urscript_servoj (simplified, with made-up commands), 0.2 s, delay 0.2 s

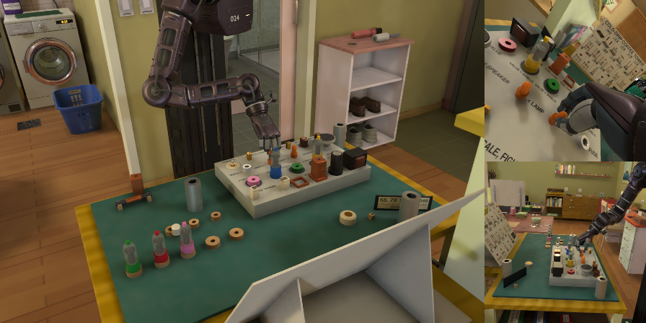R joints -4 33 -28 121 -6 -81 62, 381 -190 89, 0 0 -100, 92 -39 0, 8, tips 13 29 105, 20 50 105, 6 50 105, -8 34 56, -18 33 50. Torso joints 808. Base. Camera 999 -1020 640, -58 66 -49, 76 64 -4
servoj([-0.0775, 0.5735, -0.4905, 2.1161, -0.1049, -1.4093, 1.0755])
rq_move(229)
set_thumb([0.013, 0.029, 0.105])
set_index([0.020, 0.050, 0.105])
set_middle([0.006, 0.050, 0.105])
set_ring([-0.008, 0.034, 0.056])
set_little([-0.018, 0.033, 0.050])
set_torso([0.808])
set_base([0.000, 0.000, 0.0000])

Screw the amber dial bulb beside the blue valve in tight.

servoj([-0.0730, 0.7045, -0.5208, 2.1185, 0.0438, -1.2235, 0.9263])
rq_move(200)
set_thumb([0.012, 0.025, 0.104])
set_index([0.020, 0.055, 0.106])
set_middle([0.005, 0.054, 0.105])
set_little([-0.017, 0.033, 0.049])
set_base([0.000, 0.000, -0.0001])
